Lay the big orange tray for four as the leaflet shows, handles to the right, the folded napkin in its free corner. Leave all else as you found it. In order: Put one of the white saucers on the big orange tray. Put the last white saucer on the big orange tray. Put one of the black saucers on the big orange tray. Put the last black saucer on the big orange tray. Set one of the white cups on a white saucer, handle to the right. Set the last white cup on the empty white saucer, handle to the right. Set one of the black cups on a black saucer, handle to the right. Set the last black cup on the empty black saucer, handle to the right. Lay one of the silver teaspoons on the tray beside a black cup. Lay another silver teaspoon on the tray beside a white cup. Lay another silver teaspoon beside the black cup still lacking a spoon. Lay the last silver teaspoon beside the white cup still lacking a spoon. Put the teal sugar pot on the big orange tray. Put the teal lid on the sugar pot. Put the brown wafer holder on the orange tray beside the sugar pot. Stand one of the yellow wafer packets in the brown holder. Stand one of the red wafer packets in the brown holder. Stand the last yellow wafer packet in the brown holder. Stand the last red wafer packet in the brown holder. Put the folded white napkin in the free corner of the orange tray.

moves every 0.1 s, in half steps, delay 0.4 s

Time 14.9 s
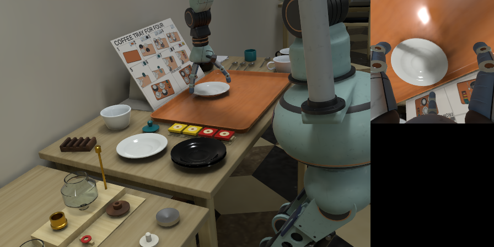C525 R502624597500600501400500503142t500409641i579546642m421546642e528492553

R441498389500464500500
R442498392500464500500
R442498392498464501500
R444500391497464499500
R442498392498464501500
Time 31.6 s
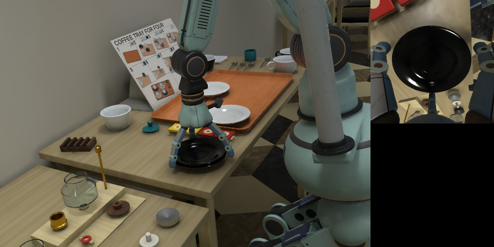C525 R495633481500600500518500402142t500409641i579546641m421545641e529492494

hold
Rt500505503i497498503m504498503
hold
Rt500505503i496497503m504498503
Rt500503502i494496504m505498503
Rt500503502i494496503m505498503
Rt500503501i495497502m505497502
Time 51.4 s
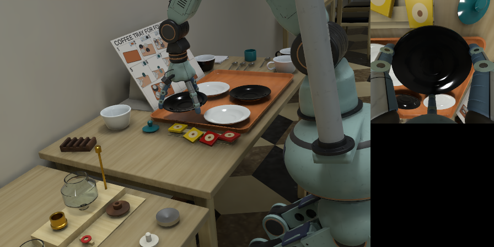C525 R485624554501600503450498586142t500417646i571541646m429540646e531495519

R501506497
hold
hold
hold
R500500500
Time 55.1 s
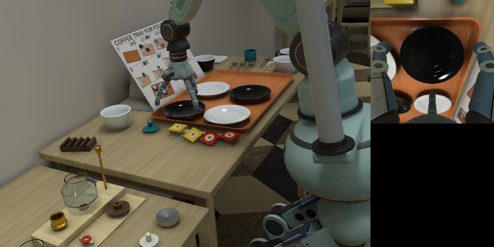C525 R483626563499600499449500586142t500409641i579545641m422546641e529500527

R441456489502482499500i490494505
R409464483500474500500t500509503i491494503m508495504
R389478479500468500500i488493501m509494502
R379488477502466499500t500502500i489494500m512493501
R378496475502464499500t500504500i495498500m511494500
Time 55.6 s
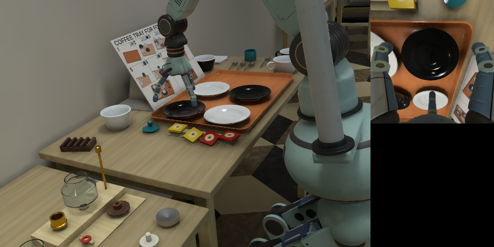C525 R480621563499600499447500585142t500414644i575544644m424544643e530499525

R379500477500464500500t500509500i497498500m504498500
R385502479501466502500t500510500i498499500m502499500
R394502479501470502500t500501501i493496501m505497501
R419500484501476502500t500499500i499499500m501499500
R446500491501484502500t500502500
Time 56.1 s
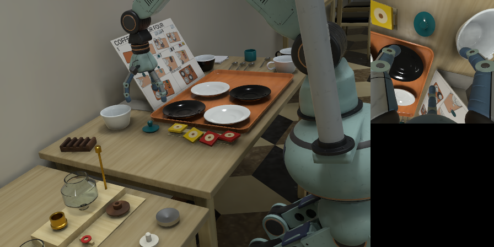C525 R451615557500600500424500565126t500424647i559534647m440534647e517508524

R473498495501492502500t500506500i495497500m505497500
Rt500503499i501501499m499501499
R500500500i502501500m499501500
hold
hold
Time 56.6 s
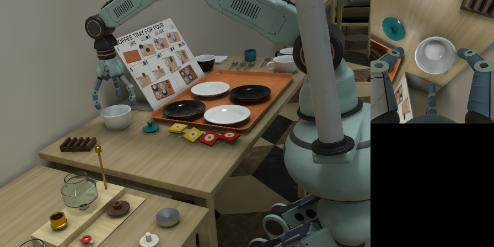C525 R426615552500600500410500543117t500431647i556532647m444532647e502525523

hold
R501518497
R500536496
R501546497497500499500
R500542500
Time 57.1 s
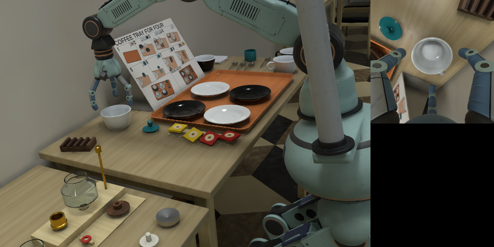C525 R425615552500600500409500542116t500434646i557533647m443533647e502526523

R500536500
R500526500
R500514500
hold
hold
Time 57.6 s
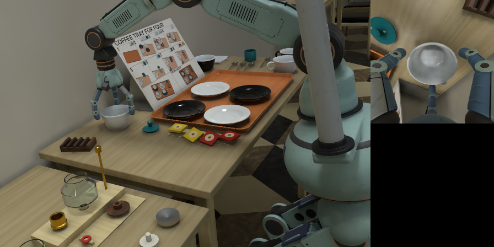C525 R425625552500600499410501543116t500434646i557533647m443533647e500530523

hold
hold
Rt500506500i496498500m504498500
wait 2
Ri496498500m504498500
Ri496498500m504498500
Rt500496500i496498500m504498500
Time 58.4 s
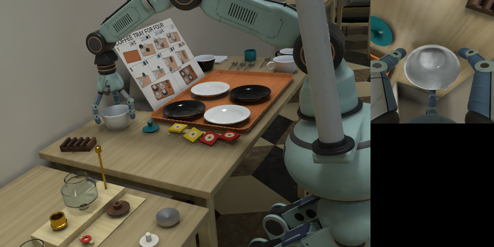C525 R425628552500600499410500543115t500435646i557533647m444533647e499531524

Ri496498500m504497500
Rt500497500i496498500m504497500
Ri496498500m504497500
Ri496497500m504498500
Ri496497500m499500500
Rt500504500i499499500m501500500
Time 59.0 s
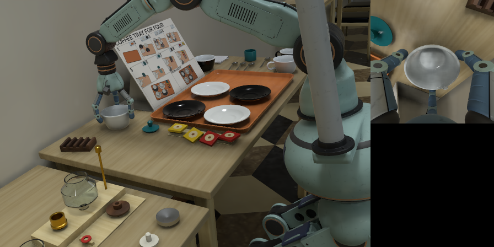C525 R425628552500600499410500543103t500438646i550529647m450529647e499531524

Rt500509501i495497500m506497500
Rt500513500i488494499m513493499
Rt500516500i482490498m519489498
Ri482490497
R502486499500502500500i482490497m518490497
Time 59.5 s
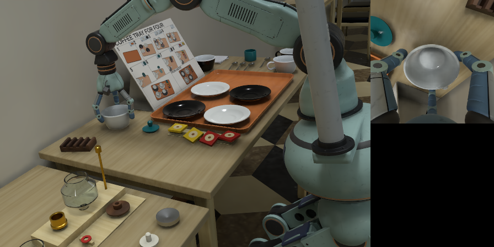C525 R425628552500600499410500543097t500438646i546526647m452527647e499531524

R506464499
R530450497500510500500
R566444494501524502500
R598454492500534500500
R617468489500538500500
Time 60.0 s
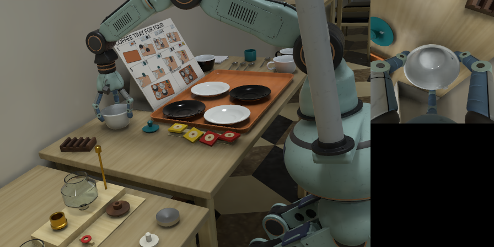C525 R425626551500600499410500543090t500445647i545526647m455526647e500531524

R623482488500542500500
R627488486499544498500
R625492487499542498500
R626492489499542498500
R628492488499542498500
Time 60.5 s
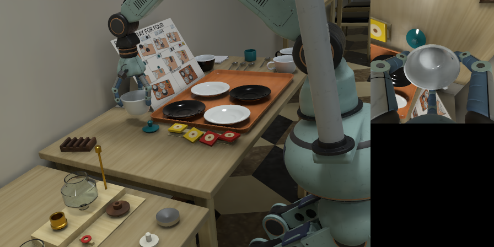C525 R448615549499600500425499566090t500445647i545526647m455526647e514509521

R625492487499542498500i481490497m519491497
R626494489499544498500
R624496490499544498500
R619508488499540498500i482491497
R612524487499538498500
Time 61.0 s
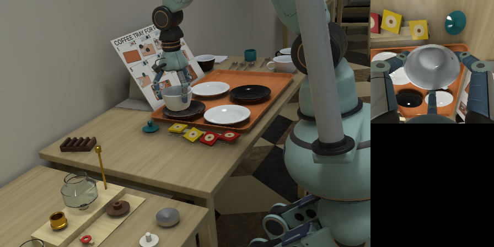C525 R480613546499600500454500589090t500445647i545526647m455526647e535492515

R585536491501528497500
R543540497501514497500
R515534499
R503516501
hold
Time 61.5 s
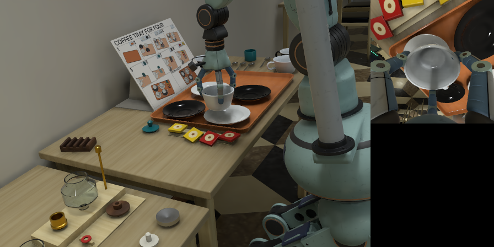C525 R516617542499600500495500600090t500445647i545526647m455527647e552483509

R500498500500500500500
hold
Rt500510499i481491497
hold
hold
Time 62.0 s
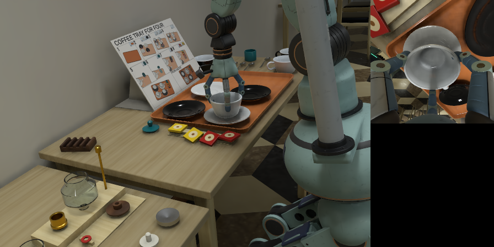C525 R519622542500600500499500600090t500445647i545526647m455527647e550485511

hold
R499500498
R497504499
R497508499
R500508500
R502508499t500509500i480492497m519492497
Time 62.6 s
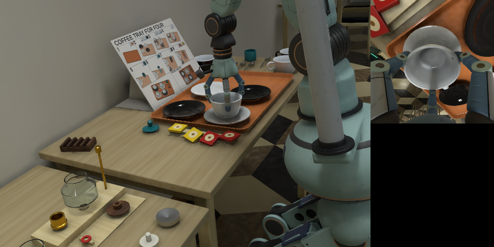C525 R519622542500600500499500600090t500446646i545526647m455527647e550485512

R500510500
R500510500
R500508500
R500498500
hold
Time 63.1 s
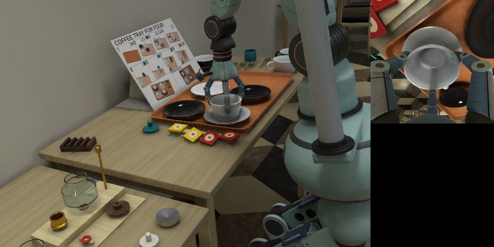C525 R519624542500600500499500600090t500446646i545527647m455527647e548486513

hold
hold
hold
hold
R500500500t500508500i483493498m518493498
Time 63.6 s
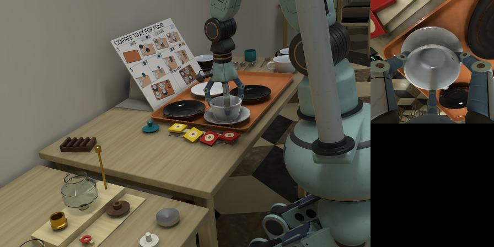C525 R519626542500600500499500600090t500446646i545527647m455527646e547486514

Rt500504501i492497500m508497500
Rt500499500i501500500m499500500
Rt500497500i502501500m498501500
Rt500496500i504502500m497502500
Rt500488500i511506500m489506500
Rt500489500i511506500m489506500
Rt500494500i507504500m493503500
Ri502501500
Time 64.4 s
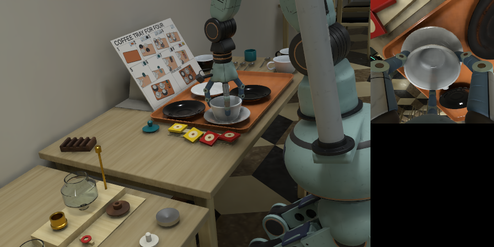C525 R519626542500600500499500600095t500443646i547528647m453528647e547486514

Rt500501500
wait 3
R502484499
R502460499
R509444513
R520436532
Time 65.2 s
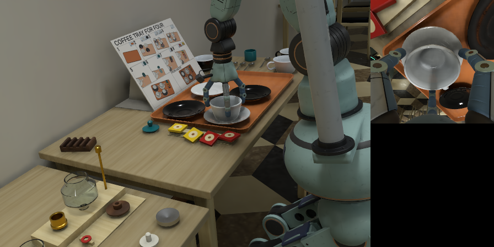C525 R519626542500600500499500600116t500434646i557534647m443533647e547486514

R539450561
R557472588
R567488603
R571498608
R573506607
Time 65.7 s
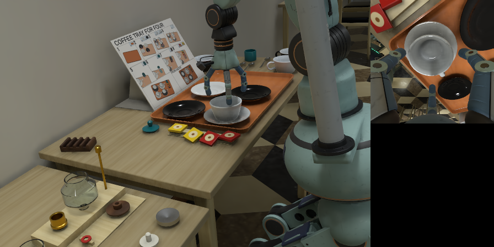C525 R520616544500600500499500600116t500434646i557534647m443533647e555482507

R572508605
R571508608501500497500
R571508608
R572508609
R573508607
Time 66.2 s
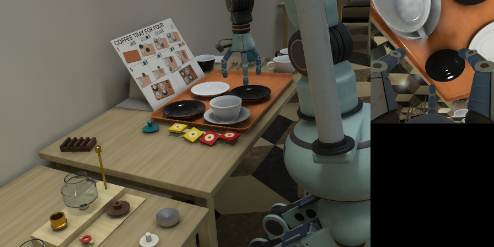C525 R538611572499600499499501600116t500434646i557534647m443533647e556484516

R572510605
R570510606
R570508606
R571508608
R570508606
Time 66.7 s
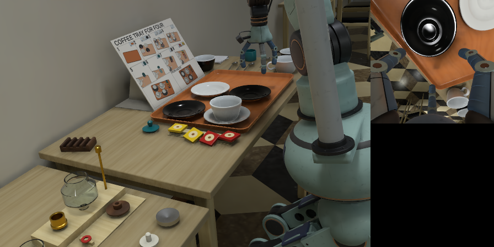C525 R558612601499600499499501600116t500434646i557534647m443533647e559492537

R570508606
R568508602501502497500
R563508596
R550508578
R536506556
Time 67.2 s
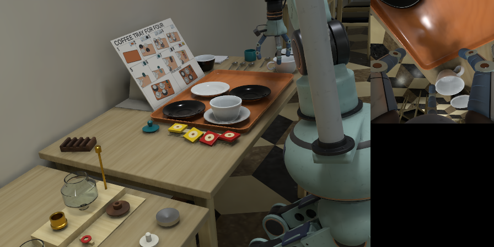C525 R577614630499600499498501600116t500434646i557534647m443533647e569506558

R520502531
R507502510
R501500502
hold
hold
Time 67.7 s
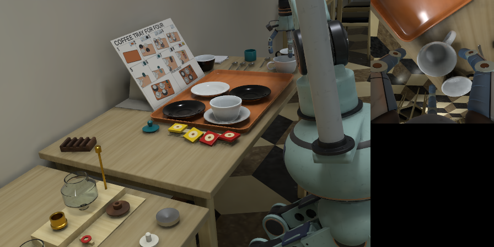C525 R593615653500600499499501600116t500434646i557534647m443533647e579526573

R492508502
R487516504
R489530505
R495540503
R498538501
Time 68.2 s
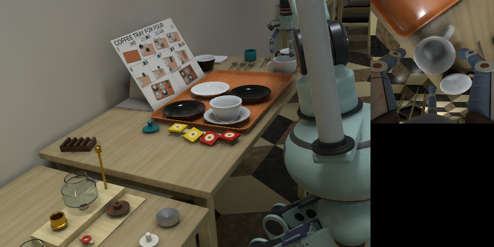C525 R594616655500600500499500600116t500434646i557534647m443533647e580527574

R499530498
R500524500
R500518500
R500510500
hold
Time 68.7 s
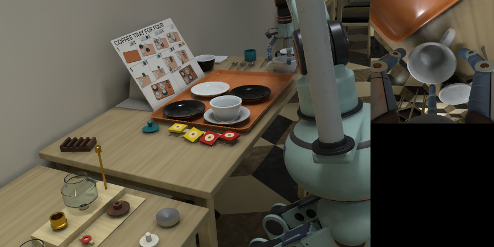C525 R592624656500600499499501600116t500434646i557534647m443533647e579531576

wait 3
Rt500505500i497497500m504498500
hold
Ri497498500m504498500
Rt500502500i496498500m504498500
Rt500502500i496498500m504498500
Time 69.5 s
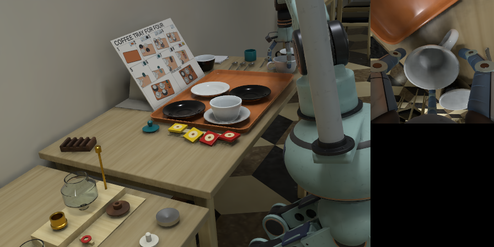C525 R592627656500600500499500600116t500434646i557534647m443533647e579533577

Rt500497500i496498500m504498500
Ri496498500m504497500
Ri496498500m504497500
Ri496498500m504497500
Ri496498500m499500500
Ri496497500m499500500
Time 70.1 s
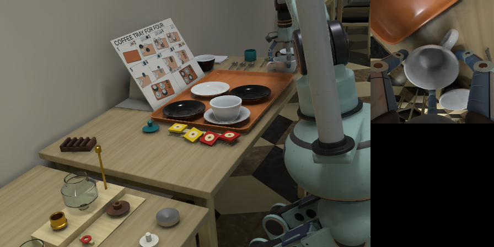C525 R592627656500600500499500600103t500438647i550529647m450529647e579533577

Ri496497500
Rt500507500i497498500m504498500
Rt500512500i492495499m511494499
Rt500516500i486492498m517491498
Rt500514500i483490498m519490498
R497486499i483491498
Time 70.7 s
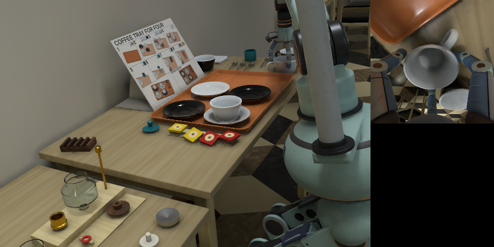C525 R592627656500600500499500600100t500436647i546527647m451528647e579533577

R496466497501502502500m518489498
R479450488503516501500i482490497m517489498
R447446470502538499500
R421456457500556500500
R408470449500566500500
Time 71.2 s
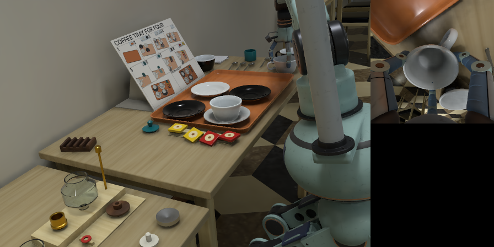C525 R591627655500600499499501600091t500444647i544525647m454527646e579532576

R407482448500568500500
R405488447500570500500
R405492447501570502500
R403494448501570502500
R405492447500570500500
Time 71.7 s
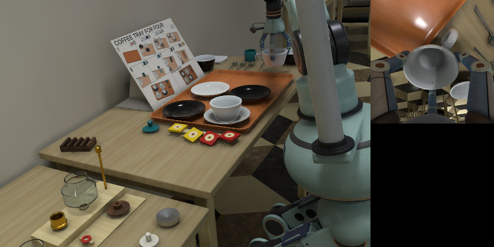C525 R576616647500600501537499593091t500444647i544525647m454527646e570518568

R405492447500570500500
R402494446501570502500
R405494447501570502500
R404496445499570503500i482491498m518489498
R404500445499570503500
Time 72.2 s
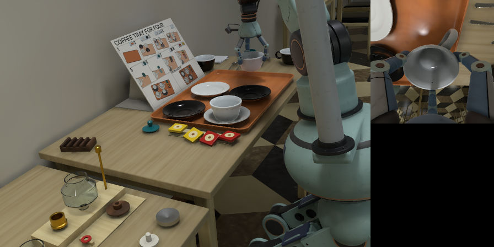C525 R550614632501600501587499550091t500444647i544525647m454527646e556508557

R408512449501568502500
R414524453501564502500
R435534463500548500500
R466540481500524500500
R488534495499508503500
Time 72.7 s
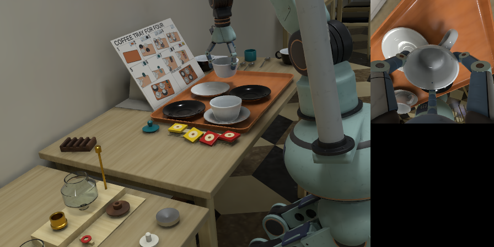C525 R523613617500600500599500485091t500444647i544526647m454527646e546504548

hold
hold
R502498499500500500500
hold
hold
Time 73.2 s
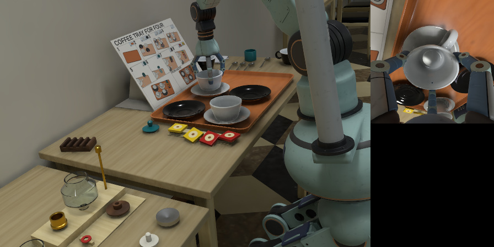C525 R508622609500600500587500451091t500444647i543526647m454527647e538507547

hold
R500502500
R500506500501502502500
R500508500i483491497m519490498
R500508500
R500510500
R500508500
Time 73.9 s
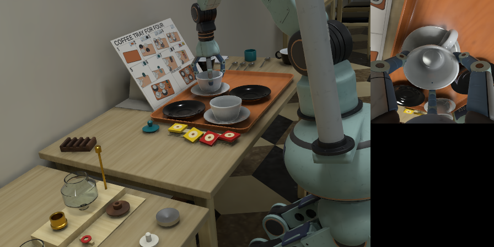C525 R509623609500600500587500451091t500444647i543526647m454527647e538508547

R500508500
R500498500
hold
hold
hold
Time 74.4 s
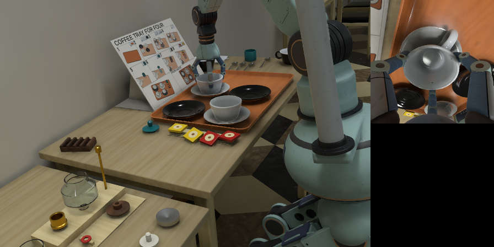C525 R509625609499600500587501450091t500444647i543526647m454527647e538509548

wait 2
R500500500t500507500i489494499m511494499
Rt500501500i498499500m502499500
Rt500498500i501501500m499501500
Rt500496500i503502500m497502500
Rt500493500i509505500m493504500
Rt500488500i514507500m489506500
Rt500494500i511505500m492504500
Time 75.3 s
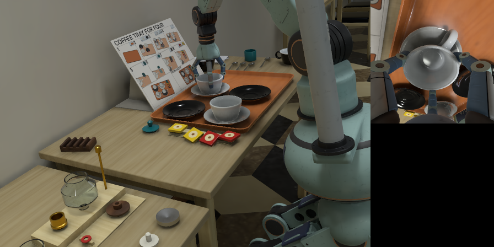C525 R509625609499600500587501450093t500443646i545527647m453528647e538509548

Ri505502499m496501500
hold
Rt500501500
R500494500
R500476500
R500456500
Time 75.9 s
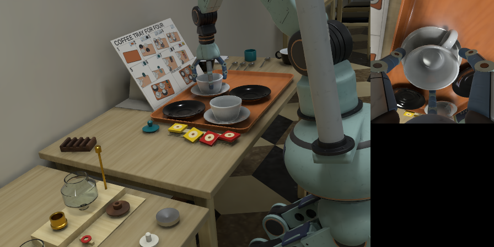C525 R509625609499600500587501450116t500434647i557533647m443533647e538509548

R500438500
R500432500
R501446502
R501464502
R500484500
hold
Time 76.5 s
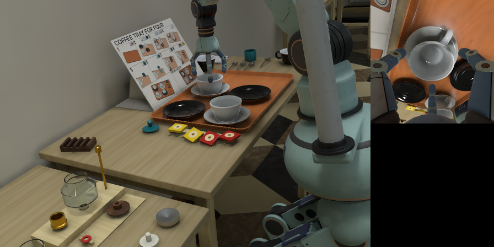C525 R508616609499600500587501451116t500434647i557533646m443533647e540505545

hold
hold
B500499500
B500496500
B500491500
B500487500
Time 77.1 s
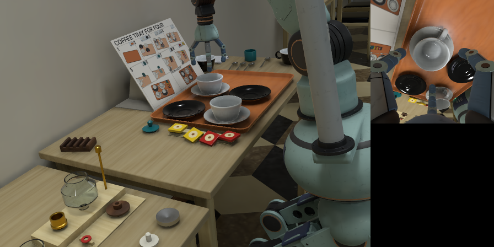C525 R509608609499600500587501451116t500434647i557533646m443533647e542502542

B500484500
B500481500
B500478500
B500475500
B500471501
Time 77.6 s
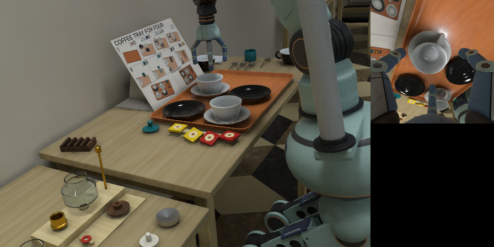C525 R511608613499600500587501451116t500434647i557533646m443533647e543502545

B500469501
B500468500
B500466500
B500464500
B500463500
